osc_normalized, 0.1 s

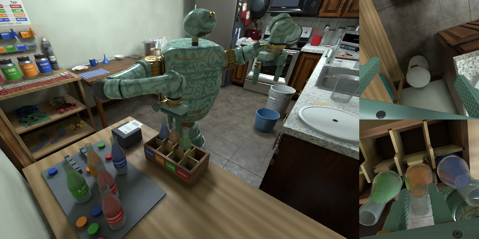R 407 -228 177, 0 0 -100, -85 -53 0, 28. L 427 199 349, 0 0 -100, 0 100 0, 110. Base. Camera 979 -406 615, -79 28 -55, 33 94 0

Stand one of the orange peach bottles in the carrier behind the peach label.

[0.000, 0.000, 0.000, 0.000, 0.000, 0.000, 0.03, 0.000, 0.000, 0.000, 0.000, 0.000, 0.000, -1.00, 0.000, 0.000, 0.000]
